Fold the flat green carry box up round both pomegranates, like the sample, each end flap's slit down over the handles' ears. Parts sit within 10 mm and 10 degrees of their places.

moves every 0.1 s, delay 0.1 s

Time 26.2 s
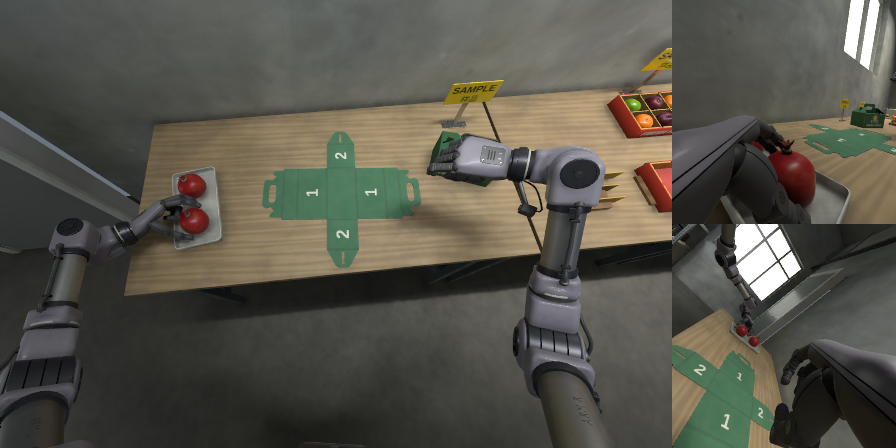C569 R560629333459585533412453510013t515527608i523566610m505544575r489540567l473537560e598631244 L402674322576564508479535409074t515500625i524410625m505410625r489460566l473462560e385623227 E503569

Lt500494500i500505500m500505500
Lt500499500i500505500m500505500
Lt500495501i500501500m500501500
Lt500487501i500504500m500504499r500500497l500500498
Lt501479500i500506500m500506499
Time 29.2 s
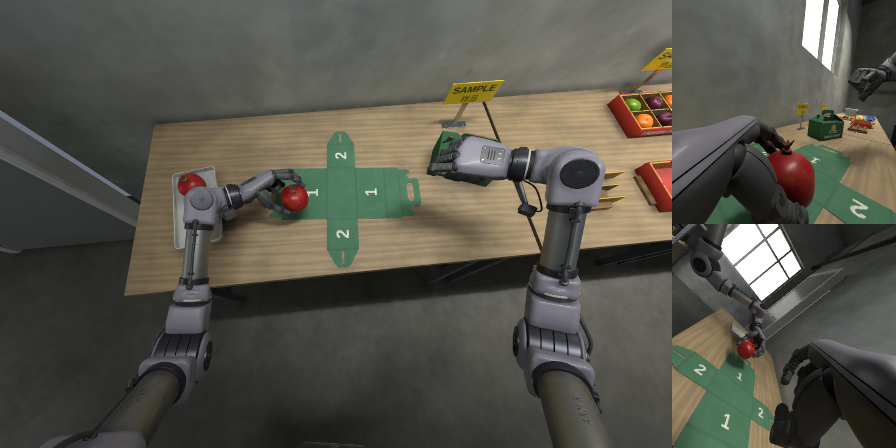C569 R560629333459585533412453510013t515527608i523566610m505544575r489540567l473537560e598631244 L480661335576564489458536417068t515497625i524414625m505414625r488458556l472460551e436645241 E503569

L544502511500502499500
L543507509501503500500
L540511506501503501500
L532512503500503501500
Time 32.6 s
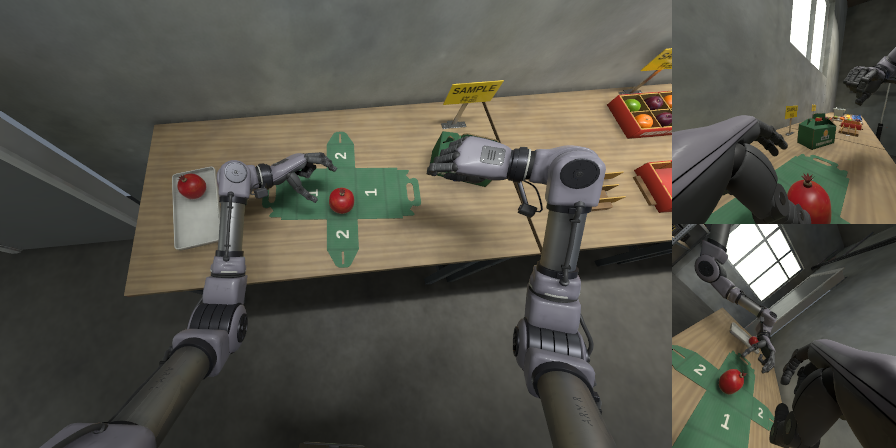C569 R560629333459585533412453510013t515527608i523566610m505544575r489540567l473537560e598631244 L490653343575565484452536420085t515503625i525403626m505403625r489460566l473462559e441640252 E503569

L448496498500490500500
L445503496499489499500
L445503497499489499500
L445500497500489500500
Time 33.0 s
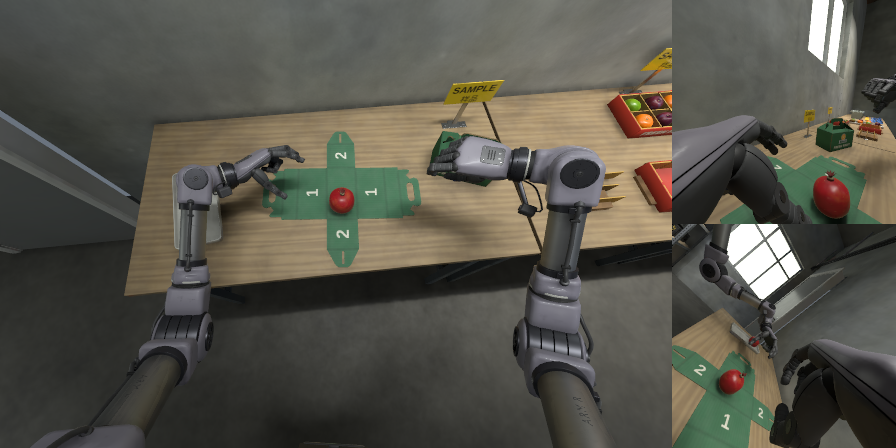C569 R560629333458585533412453510013t515527608i523566610m505544575r489540567l473537560e598631244 L470651343576564494463536414087t515505625i525402626m505402625r489460566l473462559e427641246 E503569

L445498498500489500500
L446499498500489500500
L445499499501489500500
L445499498500489500500
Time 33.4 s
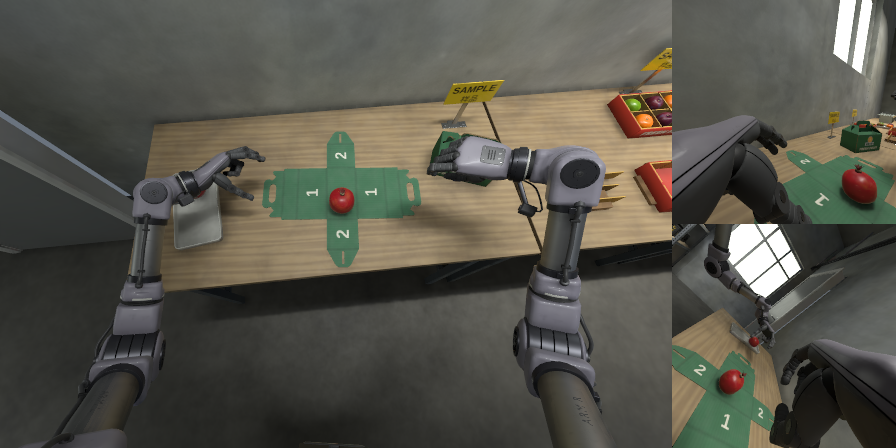C569 R560629333458585533412453510013t515527608i523566610m505544575r489540567l473537560e598631244 L444651342576565508479536409087t515505625i525402626m505402625r489460566l473462559e403635235 E503569

L446498498500489500500
L447498498500489500500
L446498498500489500500
L445498498500488500500
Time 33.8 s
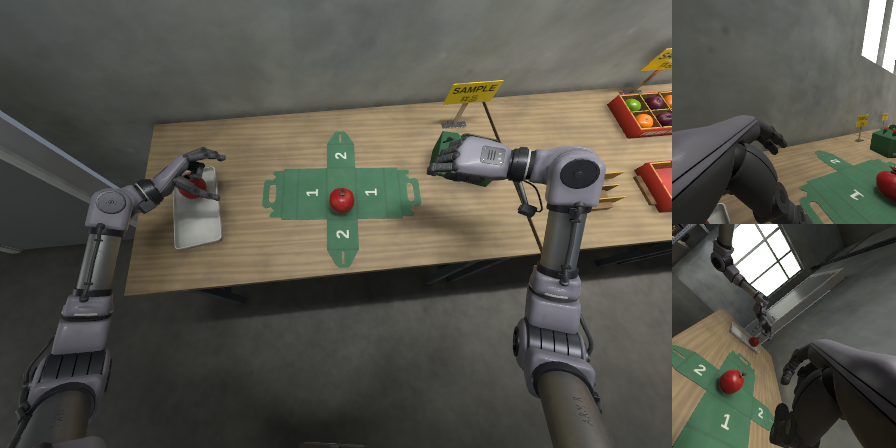C569 R560629333458585533412453510013t515527608i523566610m505544575r489540567l473537560e598631244 L420650342574565520494536407087t515505625i525402626m505402625r489460566l473462559e387625228 E503569

L445497499500489500500
L445495499500489499500
L447494500500489498500
L448499499500489500500
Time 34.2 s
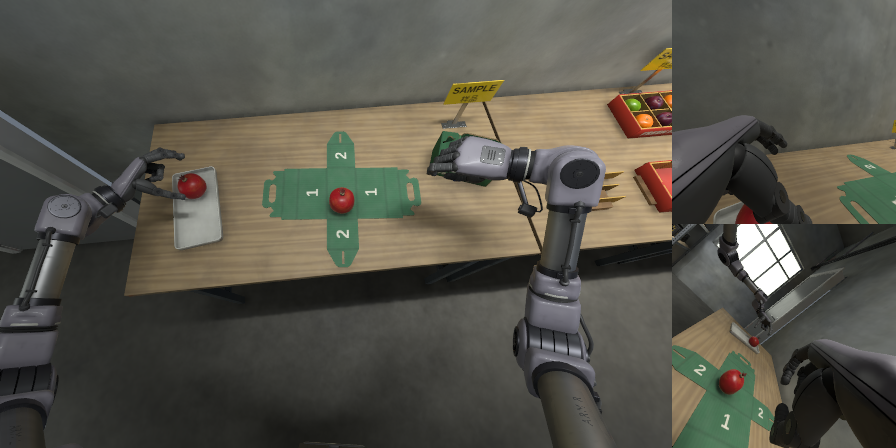C569 R560629333458585533412453510013t515527608i523566610m505544575r489540567l473537560e598631244 L396648341570564532510536407087t515505625i525402626m505402625r489460566l473462559e377613224 E503569

L453506498500490502500
L471520500500493502500
L494532503
L510532505
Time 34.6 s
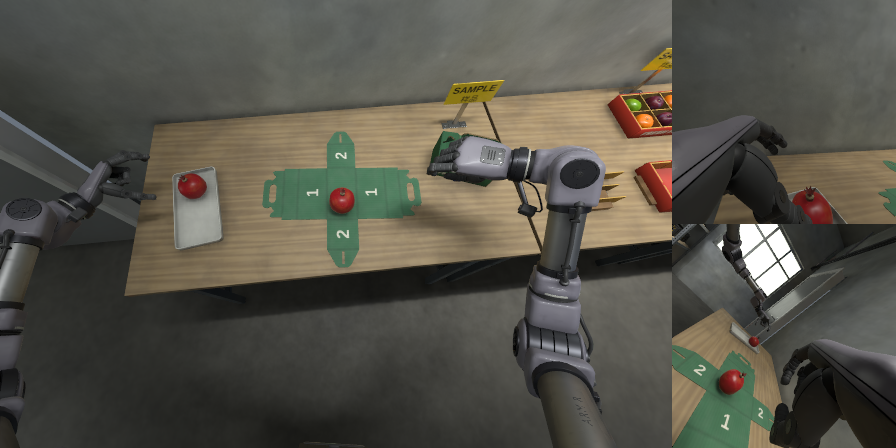C569 R560629333458585533412453510013t515527608i523566610m505544575r489540567l473537560e598631244 L380653341565565540521536409087t515505625i525402626m505402625r489460566l473462559e378614226 E503569

L514521505500501499500
L508510502
L502503501
hold
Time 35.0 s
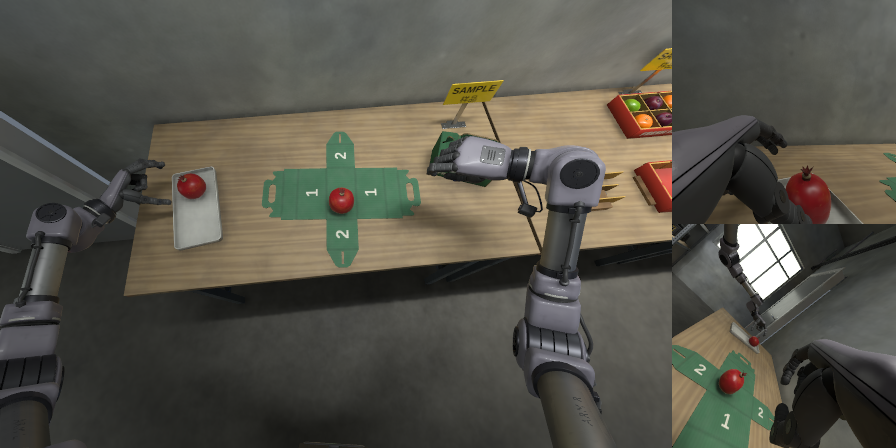C569 R560629333459585533412453510013t515527608i523566610m505544575r489540567l473537560e598631244 L384661343566564540520536409087t515505625i525402626m505402625r489460566l473462559e381618228 E503569

hold
L509512505
L517524509
L520525511
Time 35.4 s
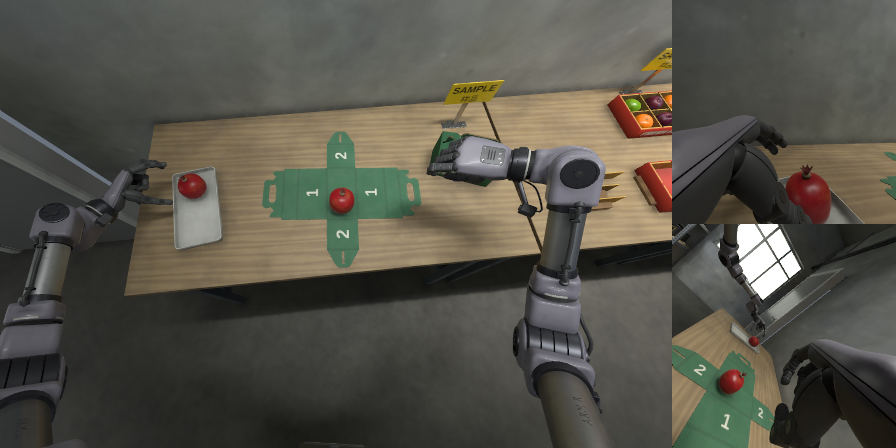C569 R560629333458585533412453510013t515527608i523566610m505544575r489540567l473537560e598631244 L385663344566564540520536409087t515505625i525402626m505402625r489460566l473462559e383620229 E503569

L518520510
L514517508
L512514507
L508509505
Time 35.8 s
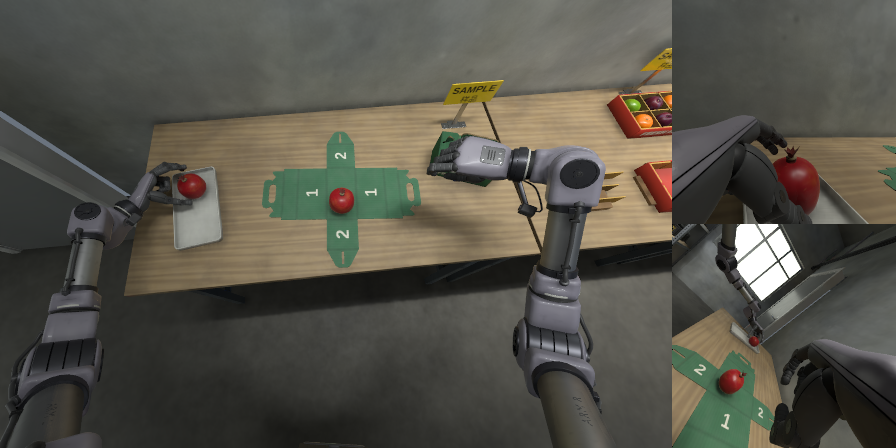C569 R560629333459585533412453510013t515527608i523566610m505544575r489540567l473537560e598631244 L394673348566564540520536409087t515505625i525402626m505402625r489460566l473462559e393627236 E503569

hold
hold
Lt500499500i500501500m500502500
Lt500496500i500504500m500505500
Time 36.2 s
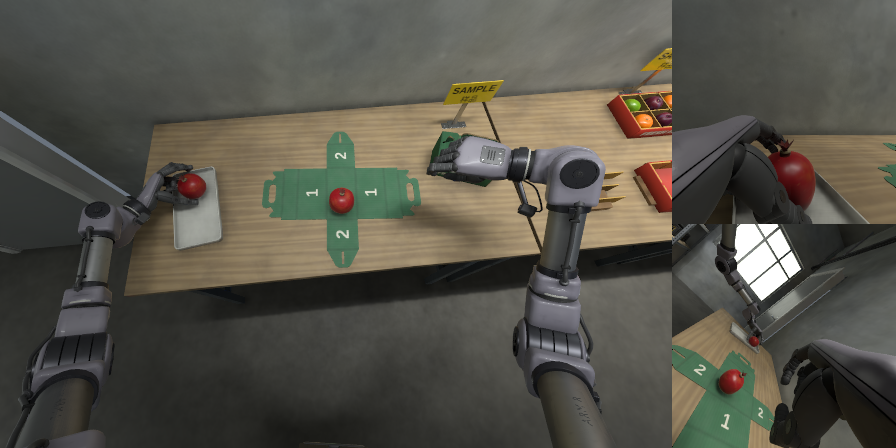C569 R560629333459585533412453510013t515527608i523566610m505544575r489540567l473537560e598631244 L395674349566564540520536409087t515505625i525402626m505402625r489460566l473462559e393627236 E503569

Li500504500
Lt500497500i500504500m500505500
Lt500497500i500504500m500505500
Lt500497500i500504500m500505500
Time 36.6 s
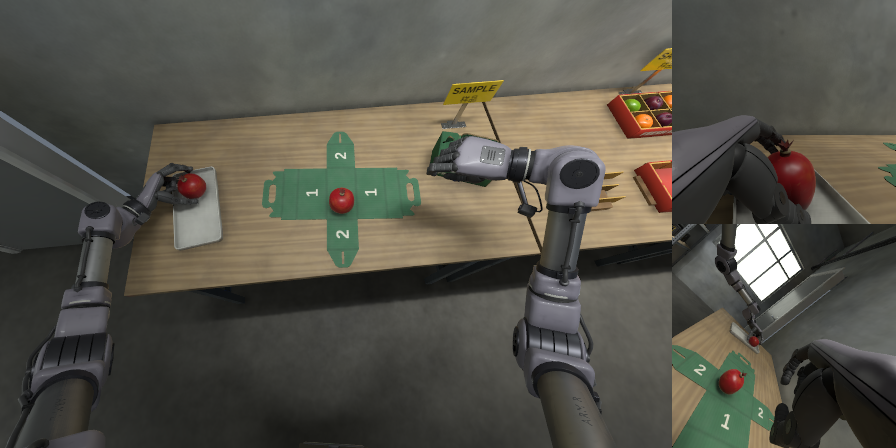C569 R560629333459585533412453510013t515527608i523566610m505544575r489540567l473537560e598631244 L395674349566564540520536409078t515500625i525407626m505408625r489460566l473462559e393627236 E503569

Lt500497500i500504500m500505500
Lt500502500i500504500m500505500
Li500504500m500500499
Li500504500m500499500
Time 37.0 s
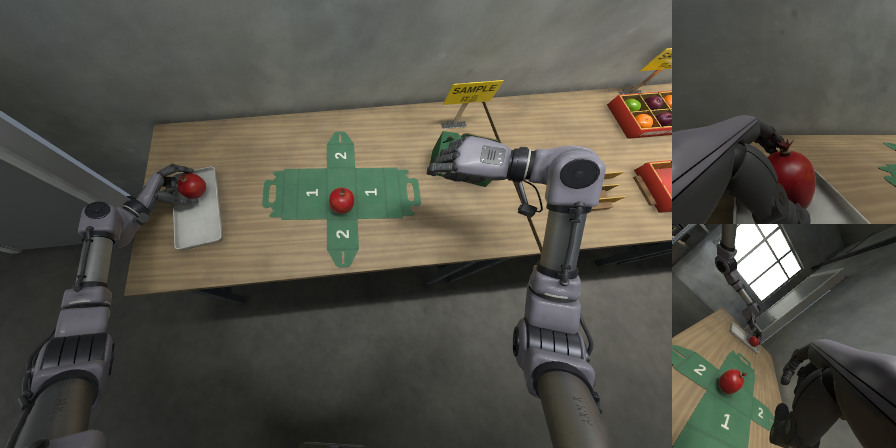C569 R560629333459585533412453510013t515527608i523566610m505544575r489540567l473537560e598631244 L395674349566564540520536409072t515500625i524412626m505413625r489460566l473462559e393627236 E503569

Lt500501500i500504500
Li500504500
Lt500496500i500501500m500503500
Lt500489501i500504500m500506499r500500498l500500498
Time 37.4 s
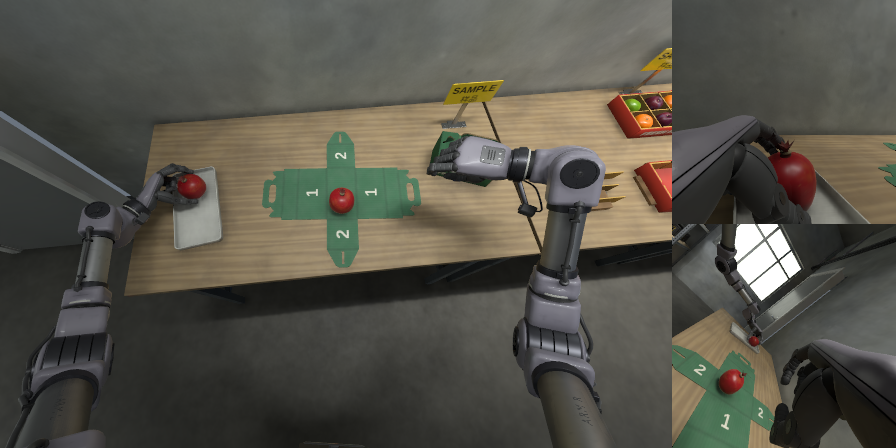C569 R560629333459585533412453510013t515527608i523566610m505544575r489540567l473537560e598631244 L395674349566564540520536409072t515501625i524416626m505412625r489460566l473462559e393627236 E503569

Lt500482501i500507500m500509499r500500497
Li499509500r500500497l500500498
Lt501484500i499510499m500509499r500500497l500500498
Lr500500497l500500498
Lm500508499r500500497l500500498
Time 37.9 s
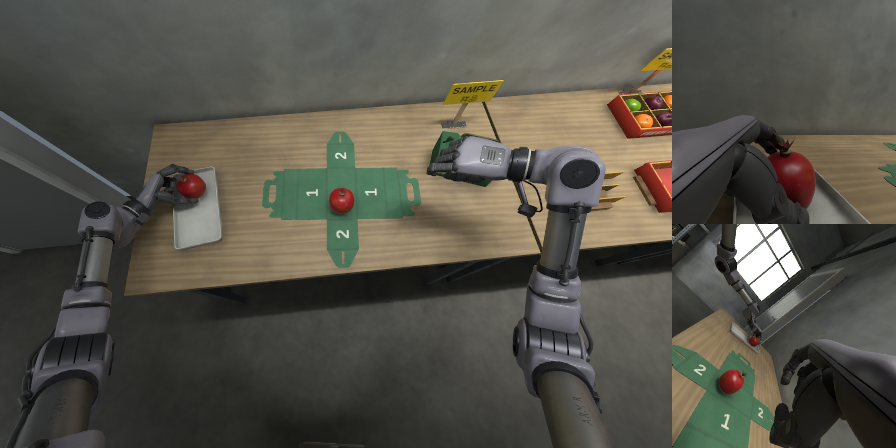C569 R560629333459585533412453510013t515527608i523566610m505544575r489540567l473537560e598631244 L395674349566564540520536409068t515498625i524416626m505415625r489460563l473462557e393627236 E503569

Lt502483500r500500497l500500498
hold
L499499500r500499497l500499498
L497494500
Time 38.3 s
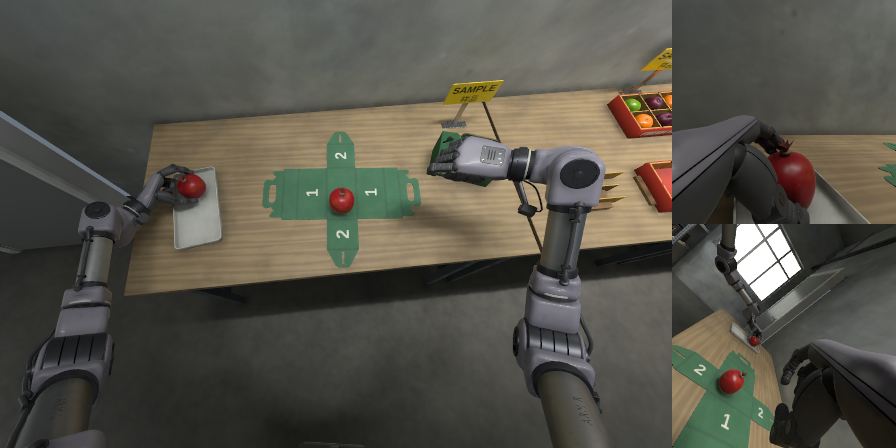C569 R560629333459585533412453510013t515527608i523566610m505544575r489540567l473537560e598631244 L395674349566564540520536409067t515498625i524417625m505415625r489460559l473462554e393627236 E503569

L496486500500500501500
L505477500500500500500r500499499l500499498
L517472501
L532474503500501500500
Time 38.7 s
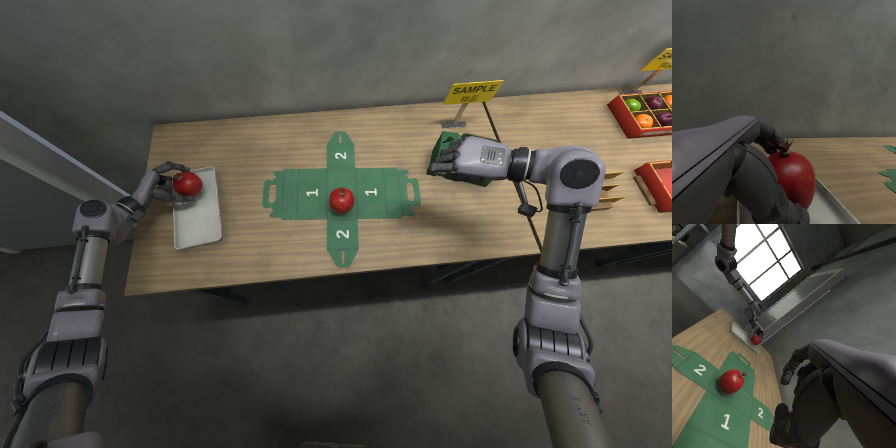C569 R560629333458585533412453510013t515527608i523566610m505544575r489540567l473537560e598631244 L396667349565564540520536409067t515499625i524417625m505415625r488458556l472460552e391627232 E503569

L542480505501503501500
L548488506501506501500
L550496506500508500500
L551501506499509499500
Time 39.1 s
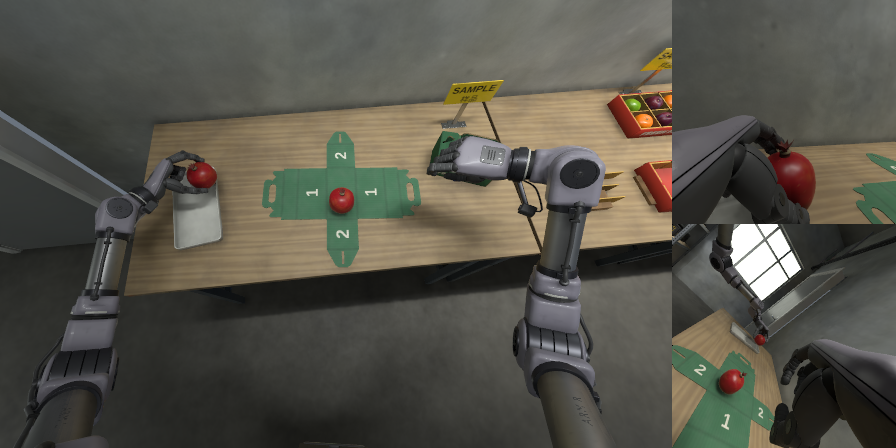C569 R560629333459585533412453510013t515527608i523566610m505544575r489540567l473537560e598631244 L414660351567565536514536408067t515499625i524417625m505415625r488458556l472460551e399633232 E503569

L551502506499509499500
L551501506500509499500
L550499506501509499500
L550499505500509500500
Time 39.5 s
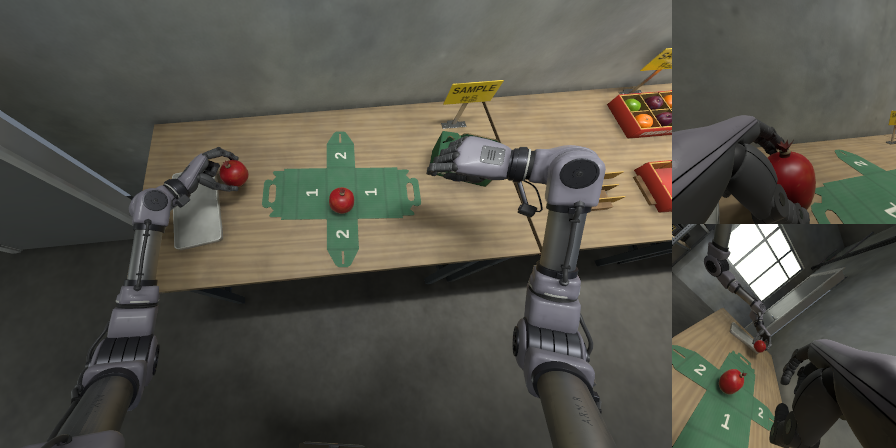C569 R560629333459585533412453510013t515527608i523566610m505544575r489540567l473537560e598631244 L436661354572564526502536407067t515499625i524417625m505415625r488458556l472460551e413639239 E503569

L550498506500509500500
L551499506500509500500
L551500506500509500500
L551500506500510500500
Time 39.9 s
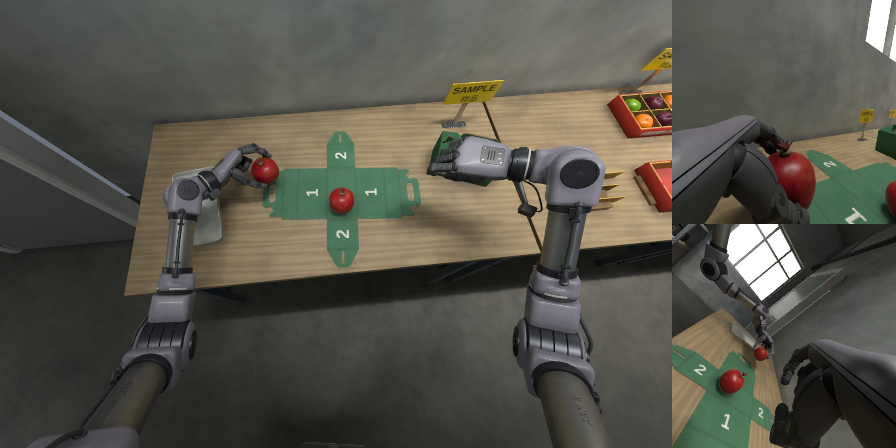C569 R560629333459585533412453510013t515527608i523566610m505544575r489540567l473537560e598631244 L458661356575564516490536407067t515499625i524417625m505415625r488458556l472460551e428641246 E503569

L550499506500510500500
L549500506500508500500
L547501506500507500500
L546503506501506500500
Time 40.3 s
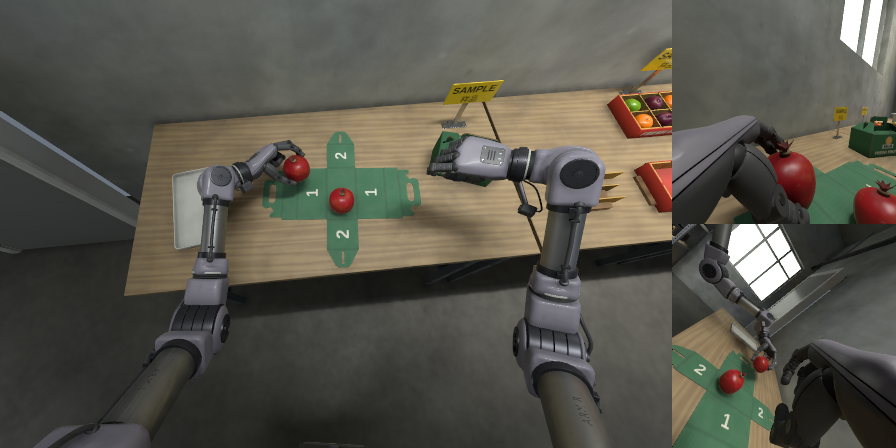C569 R560629333459585533412453510013t515527608i523566610m505544575r489540567l473537560e598631244 L480661358576564507478536409067t515499625i524417625m505415625r488458556l472460551e443639253 E503569

L544504506501505500500
L541507504500504500500
L539509503500503500500
L530510502
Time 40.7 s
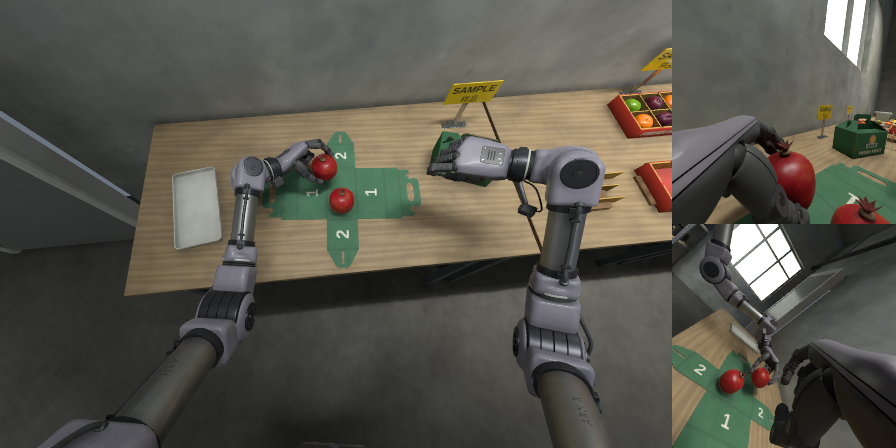C569 R560629333459585533412453510013t515527608i523566610m505544575r489540567l473537560e598631244 L497663360577564502471536411067t515499625i524417625m505415625r488458556l472460551e452637258 E503569

L521511501
L510506501499500500500
L503502501
hold
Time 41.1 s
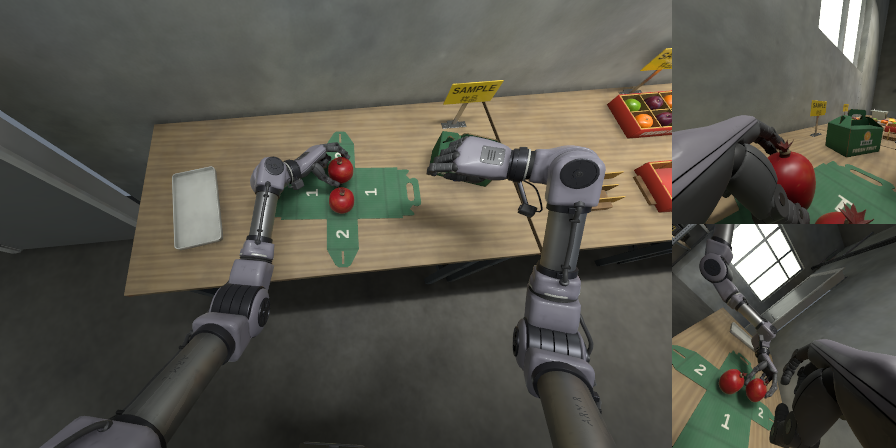C569 R560629333459585533412453510013t515527608i523566610m505544575r489540567l473537560e598631244 L506667361577564500470536411067t515499625i524417625m505415625r488458556l472460551e458634260 E503569

hold
hold
hold
L500506500
L500513501
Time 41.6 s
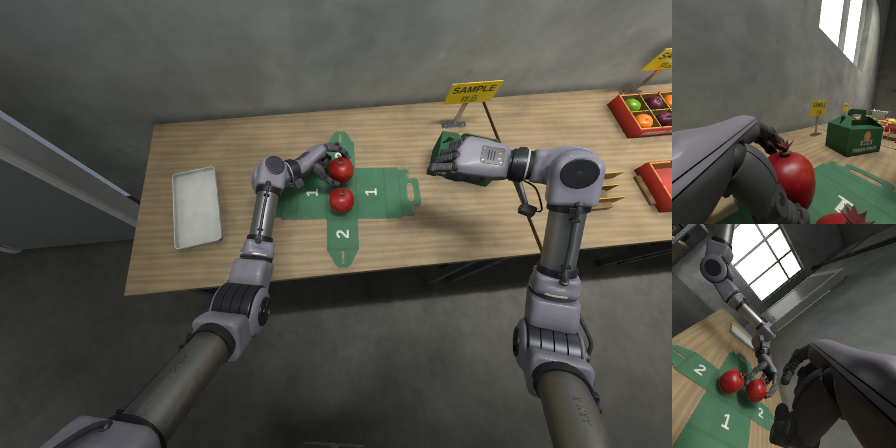C569 R560629333459585533412453510013t515527608i523566610m505544575r489540567l473537560e598631244 L506668361577564500470536411067t515499625i524417625m505415625r488458556l472460551e458634260 E503569

L500515501
L500513501
L500509500
L501506500t502487501i499506500m500505500r500499500
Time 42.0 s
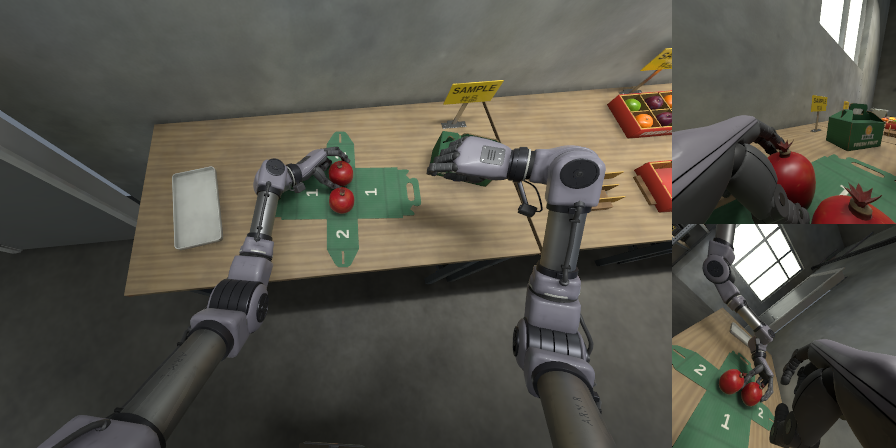C569 R560629333459585533412453510013t515527608i523566610m505544575r489540567l473537560e598631244 L506674361577564500470536411067t515499625i524417625m505415625r488458556l472460551e457633262 E503569

L501503501t501496500i500502500m500502500
Lt500501500i500499500m500499500r500501500
L500500501r500501500
L500500501t499500500i500499500m500499500
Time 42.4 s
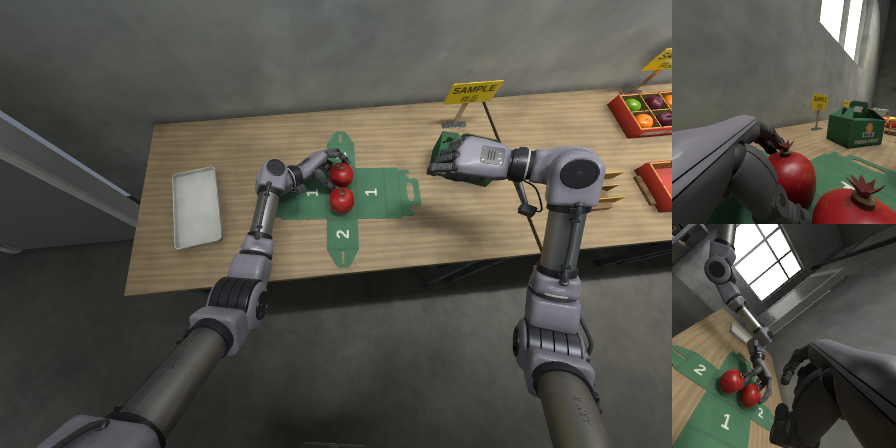C569 R560629333459585533412453510013t515527608i523566610m505544575r489540567l473537560e598631244 L507675361577564500470536411070t516500624i524416625m505415625r488457556l472460551e457633262 E503569

Lt499500500i500499500m500499500
Lt499502500i500497500m500497500
Lm500497500
hold
L499499500i500497500m500497500r500501502l500501502
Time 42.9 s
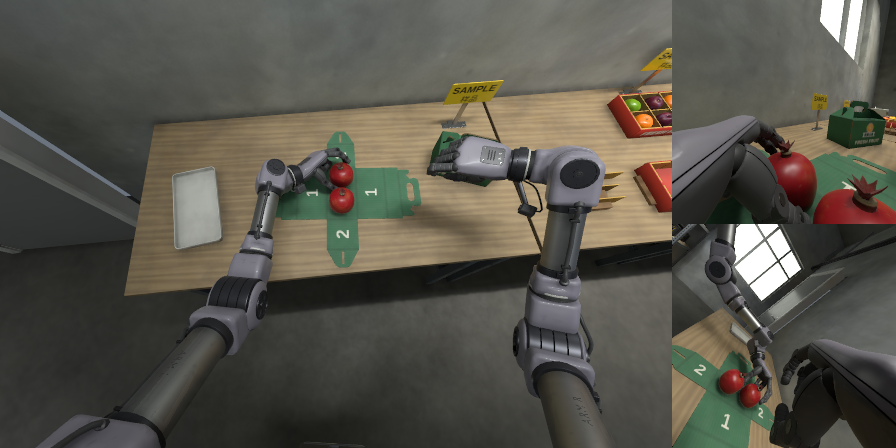C569 R560629333459585533412453510013t515527608i523566610m505544575r489540567l473537560e598631244 L507675361577564500470536411076t515503624i524413625m505412625r488458556l472460551e457632263 E503569

L490492500t500499500i501494500m500496500r500501505l500501504
L480483500m500496500r500501505l501502505
L475474500t500498500r500501506l500501505
L475467501r500501505l500501504
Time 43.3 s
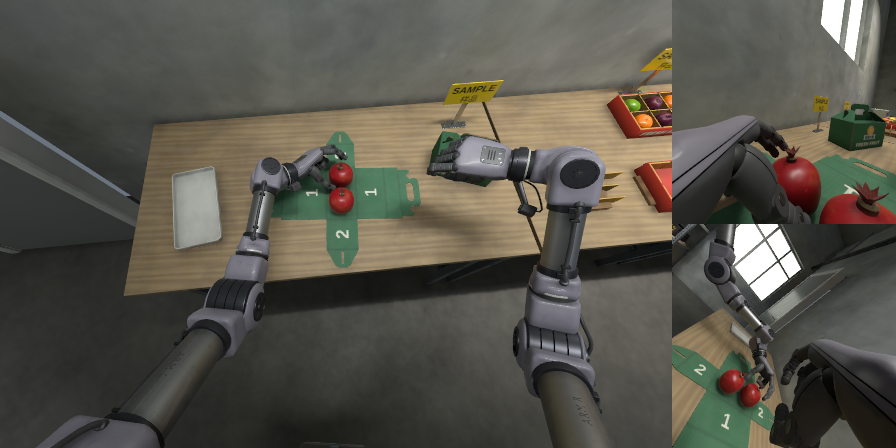C569 R560629333459585533412453510013t515527608i523566610m505544575r489540567l473537560e598631244 L501670361577564500471536411080t515502624i525407625m505407625r489459561l473462556e454634261 E503569

L475459501t500498500
L476457500t500498500r500500502l500500502
L485473499
L494489500
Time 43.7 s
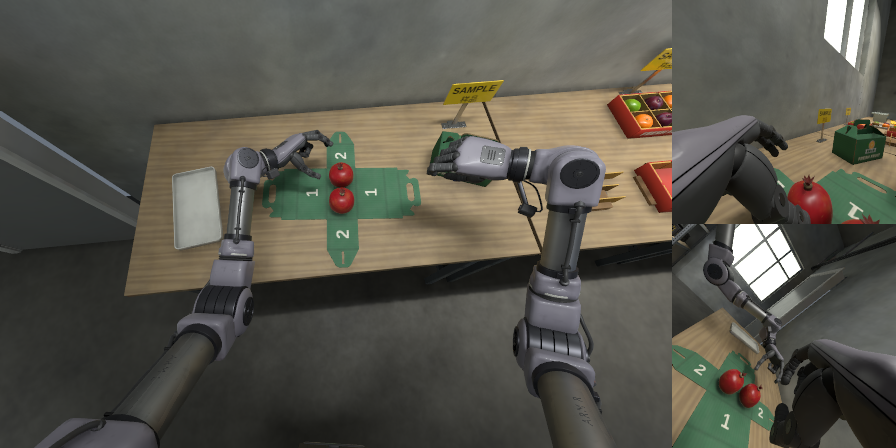C569 R560629333458585533412453510013t515527608i523566610m505544575r489540567l473537560e598631244 L491653361577564501471536411078t515500624i525407625m505407625r489460566l473462559e448636259 E503569

hold
L501500500
hold
R500500499 L500500500500501500500 B500498502
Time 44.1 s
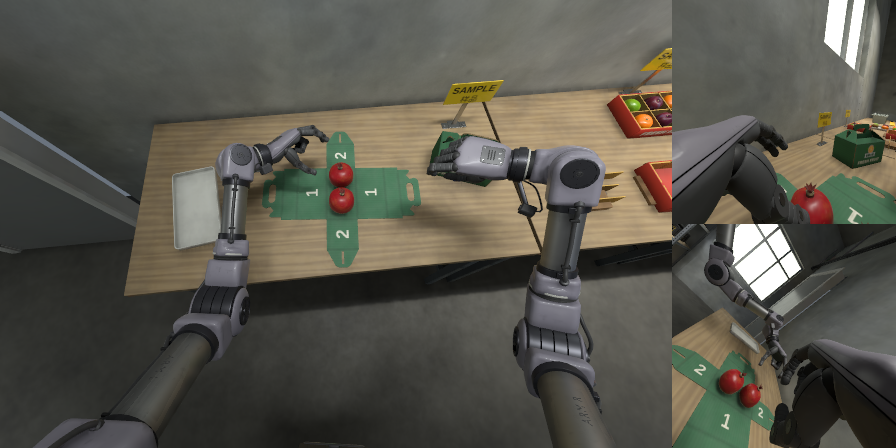C569 R560629333459585533412453510013t515527608i523566610m505544575r489540567l473537560e598631244 L490652361577564500470536411078t515500624i525407625m505407625r489460566l473462560e448636259 E503569

R500500498500501500500 L501500501 B500495505
R500500497500502500500 L502500502500502500500 B500492509
R500500496500503500500 L503500502500502500500 B500489511
R500500496501503500500 L502500502500502500500 B500487513
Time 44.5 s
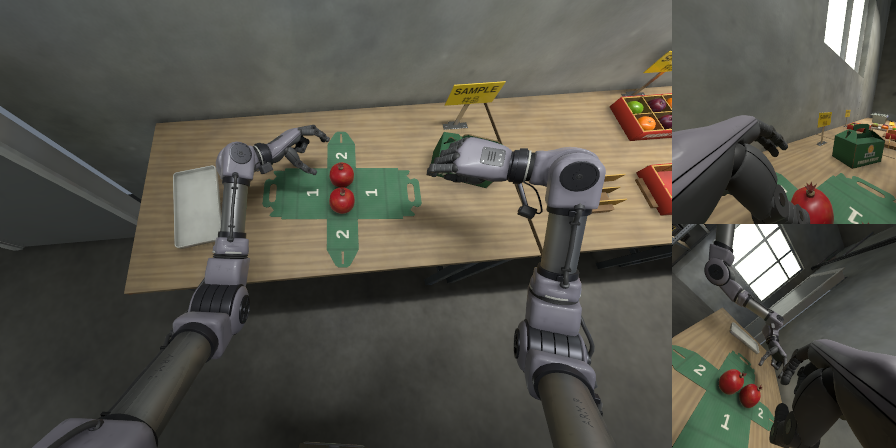C569 R560629332459585534412453512013t515527608i523566610m505544575r489540567l473537560e599632242 L491652362577564498468536412078t515500624i525407625m505407625r489460566l473462560e448634261 E503569

R500500496500502500500 L503501502500503500500 B500487513
R500500496500502500500 L503500502 B500488512
R499500497500502500500 L501500502500502501500 B500490510
R499500497 L501500501 B500493507
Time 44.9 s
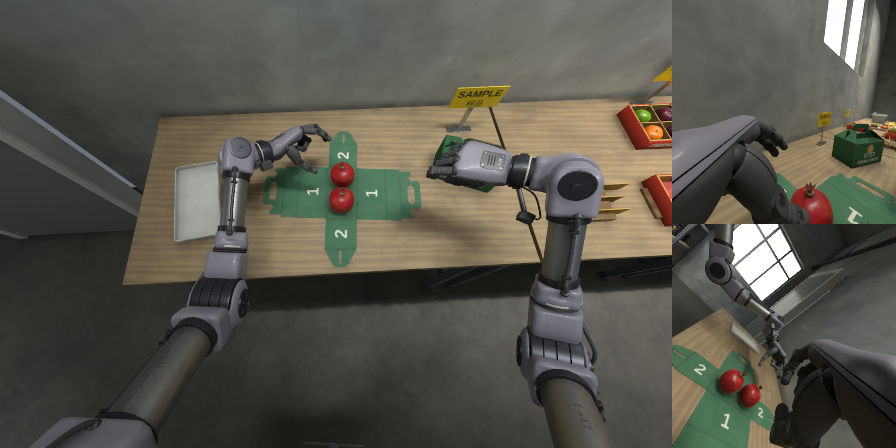C569 R560629330461585536413453515013t515527608i523566610m505544575r489540567l473537560e600633239 L492652362577564496466536413078t515500624i525407625m505407625r489460566l473462560e448633263 E503569

L501500501500501500500 B500497503
hold
L499500500
hold
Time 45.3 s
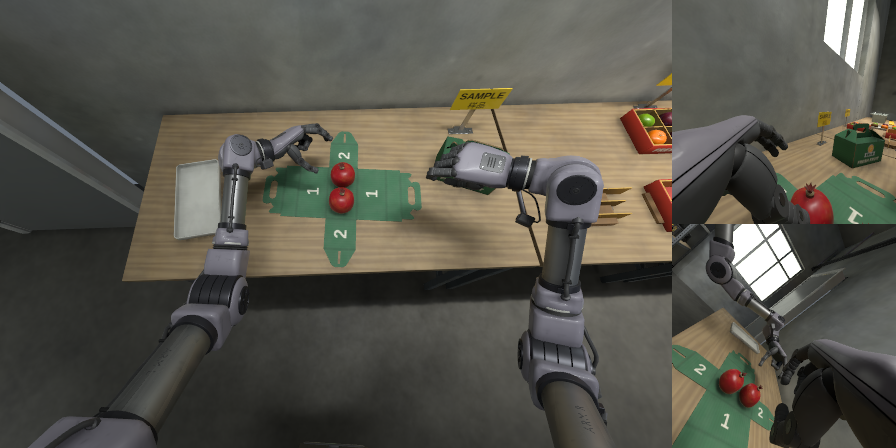C569 R560629330461585536413453515013t515527608i523566610m505544575r489540567l473537560e600633239 L492653363576564495464536414078t515500624i525407625m505407625r489460566l473462560e448632264 E503569

hold
hold
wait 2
Lt500502500i500497500m500511498
Lt500507500i500493500m500532487
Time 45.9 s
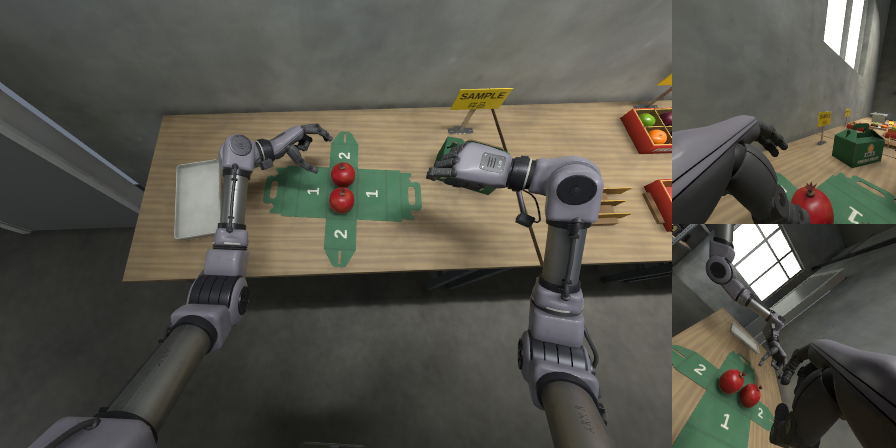C569 R560629330461585536413453515013t515527608i523566610m505544575r489540567l473537560e600633239 L492653363576564495464536414077t515500624i525407625m505407625r489460566l473462560e448632264 E503569

Lt500510499i501490500m500545464
Lt501510498i501492499m500535458
Lm500516469
hold
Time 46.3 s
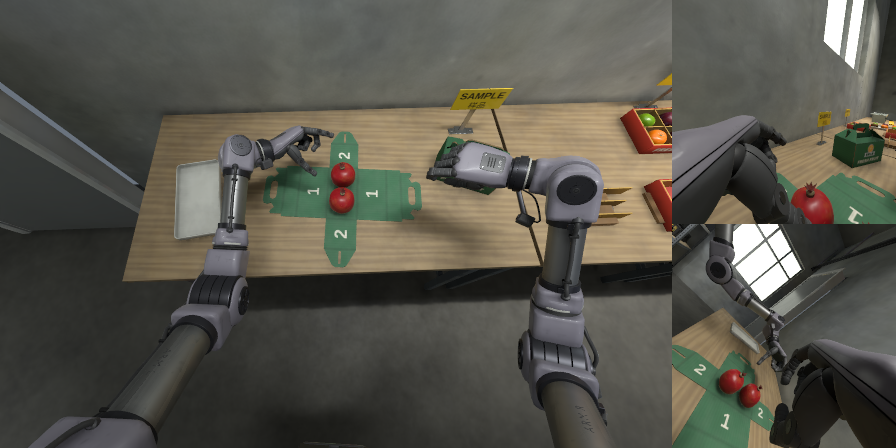C569 R560629330461585536413453515013t515527608i523566610m505544575r489540567l473537560e600633239 L492653363576564495464536414070t515510623i526396625m505455586r489460566l473462560e448632264 E503569

Lt500501500m500501494
Lm500500495
hold
hold
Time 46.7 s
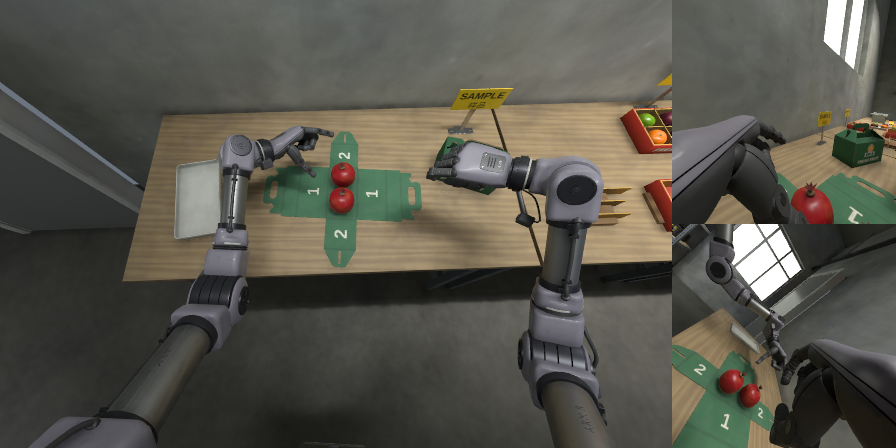C569 R560629330461585536413453515013t515527608i523566610m505544575r489540567l473537560e600633239 L492653363576564495464536414071t515512623i526395624m505457575r489460566l473462560e448632264 E503569

R500504500500499498500 L499499500501503502500t499491501i499508501
R500508501499498496500 L497497499503506505500t500488501i499511501
R499512502498498494500 L494495499505509509500t500486501i499512501
R499515503498498493500 L492496499507512511500t500489496i499510497
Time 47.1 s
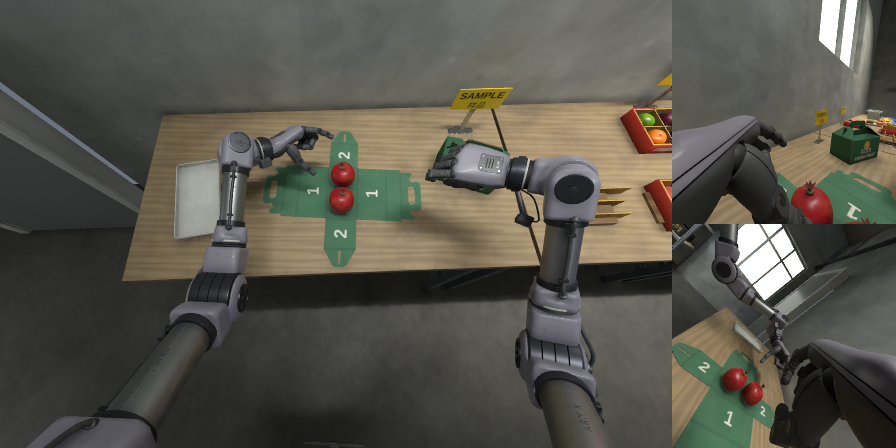C569 R560632330463587534411457514013t515527608i523566610m505544575r489540567l473537560e597633240 L491652362573568493458536417056t515502624i525405626m505457574r489460566l473462560e447630266 E503569

R501517504497497492500 L490496498507513512500t500489491i499510492
R502518505497497492500 L489497498507513512500t500489486i499510487
R502518506497498493500 L488498498507513511500t500490488i499509487
R503518507496498493500 L486499497508514511500t500490493i499509492
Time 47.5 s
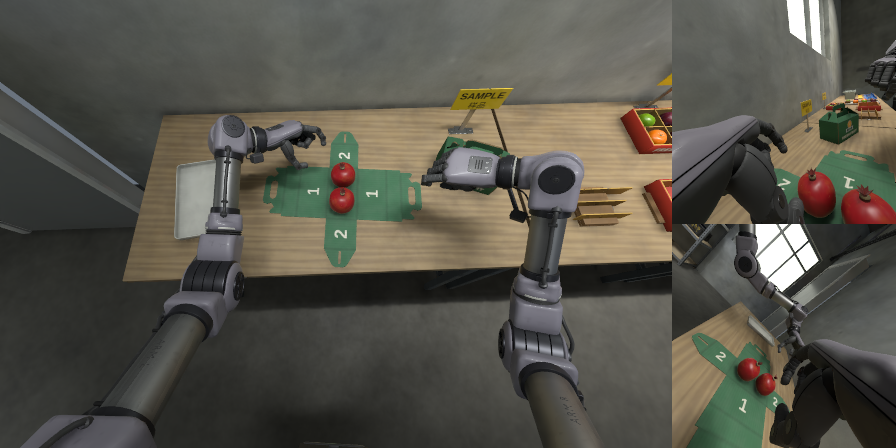C569 R561639332472591529406467512013t515527608i523566610m505544575r489540567l473537560e590635245 L486651361558581488437535431034t515487613i524420615m505457574r489460566l473462560e446625272 E503569

R502518508496498493500 L484501497508514512500t500490497i499509497
R502518510497499493500 L483503497508513512500i499505499
R503519511497499493500 L481506497508513512500t500496500i500505500
R503518511497499493500 L481509496508513511500i500505500
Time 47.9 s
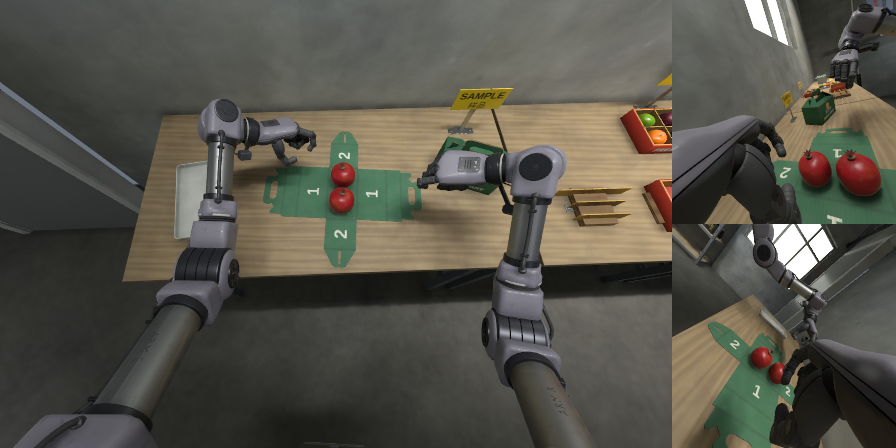C569 R562648335480595524403477511013t515527608i523566610m505544575r489540567l473537560e583634251 L479652360541591489419530449018t515476608i523429609m505457574r489460566l473462560e444621276 E503569

R502517512497499493500 L481510497508512510500
R502517514498499494500 L480514497508511510500t500499500
R503518515498500494500 L479517497508511511500t500498500
R503518516498500493500 L479519497509511511500t500499499i500503499l500500499
